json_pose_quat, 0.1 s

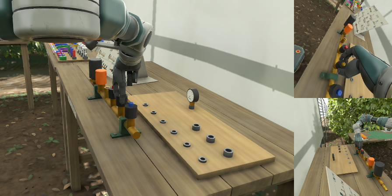R 442 -139 107, -1 0 -100, 28 96 0, 27, tips 15 23 124, 24 64 126, 6 67 125, -10 43 56, -22 42 51. Base. Camera 143 -802 369, 48 81 -34, 87 -49 4
{"arm": {"position": [0.442, -0.139, 0.107], "rotation": [0.005, -0.139, -0.990, 0.001], "gripper": 0.027, "thumb": [0.015, 0.023, 0.124], "index": [0.024, 0.064, 0.126], "middle": [0.006, 0.067, 0.125], "ring": [-0.010, 0.043, 0.056], "little": [-0.022, 0.042, 0.051]}, "base": [0.000, 0.000, 0.000]}

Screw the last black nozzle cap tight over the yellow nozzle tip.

{"arm": {"position": [0.441, -0.139, 0.106], "rotation": [0.005, -0.135, -0.991, 0.000], "gripper": 0.030, "thumb": [0.015, 0.022, 0.124], "index": [0.024, 0.066, 0.126], "middle": [0.006, 0.069, 0.125], "ring": [-0.010, 0.042, 0.056]}}
